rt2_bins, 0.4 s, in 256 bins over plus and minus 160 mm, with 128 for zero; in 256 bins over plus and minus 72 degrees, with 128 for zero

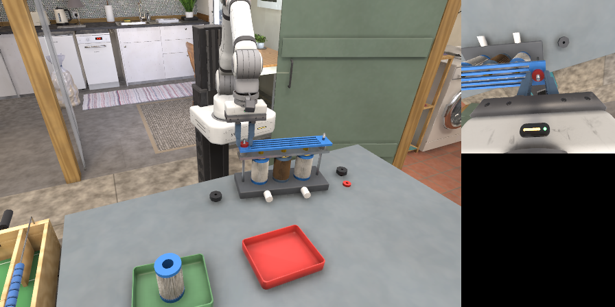R 534 -192 176, 0 -1 -100, -31 -95 1, 25. Camera 1187 -577 583, -76 40 -51, 46 89 0

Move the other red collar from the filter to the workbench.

0 128 127 147 128 128 128 253
